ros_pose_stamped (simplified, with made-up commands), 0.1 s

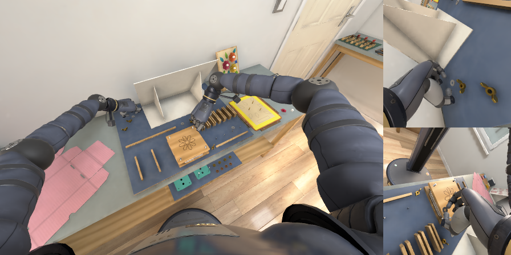R 520 -108 92, 8 11 -99, -80 60 0, 3, tips 18 33 107, 18 59 108, 6 43 68, -10 40 60, -21 39 54. L 715 257 20, 35 13 -93, -34 94 0, 18, tips 17 -24 106, 17 -70 107, 6 -44 75, -10 -40 66, -22 -39 60. Base. Head -8 53. Camera 124 -10 631, 59 -8 -80, -13 -99 0
right_pose: {position: {x: 0.5198, y: -0.1084, z: 0.0917}, orientation: {x: -0.445, y: 0.893, z: 0.030, w: 0.062}}
right_gripper: {position: 0.0035}
right_thumb: {thumb_x: 0.0176, thumb_y: 0.0328, thumb_z: 0.1066}
right_index: {index_x: 0.0185, index_y: 0.0591, index_z: 0.1080}
right_middle: {middle_x: 0.0064, middle_y: 0.0435, middle_z: 0.0676}
right_ring: {ring_x: -0.0096, ring_y: 0.0398, ring_z: 0.0598}
right_little: {little_x: -0.0213, little_y: 0.0393, little_z: 0.0542}
left_pose: {position: {x: 0.7150, y: 0.2569, z: 0.0196}, orientation: {x: -0.169, y: 0.967, z: 0.034, w: 0.186}}
left_gripper: {position: 0.0179}
left_thumb: {thumb_x: 0.0167, thumb_y: -0.0239, thumb_z: 0.1064}
left_index: {index_x: 0.0172, index_y: -0.0700, index_z: 0.1074}
left_middle: {middle_x: 0.0061, middle_y: -0.0437, middle_z: 0.0746}
left_ring: {ring_x: -0.0100, ring_y: -0.0401, ring_z: 0.0664}
left_little: {little_x: -0.0216, little_y: -0.0390, little_z: 0.0598}
base: {forward: 0.0000, left: 0.0000, turn_left: 0.000}
head: {pan: -0.134, tilt: 0.931}

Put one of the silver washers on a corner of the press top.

right_pose: {position: {x: 0.5416, y: -0.0760, z: 0.0916}, orientation: {x: -0.426, y: 0.902, z: 0.028, w: 0.063}}
right_gripper: {position: 0.0005}
right_thumb: {thumb_x: 0.0176, thumb_y: 0.0358, thumb_z: 0.1051}
right_index: {index_x: 0.0192, index_y: 0.0549, index_z: 0.1058}
right_middle: {middle_x: 0.0064, middle_y: 0.0435, middle_z: 0.0654}
right_ring: {ring_x: -0.0097, ring_y: 0.0399, ring_z: 0.0593}
right_little: {little_x: -0.0212, little_y: 0.0403, little_z: 0.0526}
left_pose: {position: {x: 0.7150, y: 0.2570, z: 0.0198}, orientation: {x: -0.169, y: 0.967, z: 0.034, w: 0.186}}
left_gripper: {position: 0.0181}
left_thumb: {thumb_x: 0.0168, thumb_y: -0.0239, thumb_z: 0.1064}
left_index: {index_x: 0.0172, index_y: -0.0702, index_z: 0.1074}
left_middle: {middle_x: 0.0061, middle_y: -0.0437, middle_z: 0.0749}
left_ring: {ring_x: -0.0100, ring_y: -0.0401, ring_z: 0.0667}
left_little: {little_x: -0.0212, little_y: -0.0391, little_z: 0.0603}
base: {forward: -0.0001, left: 0.0000, turn_left: 0.000}
head: {pan: -0.131, tilt: 0.931}
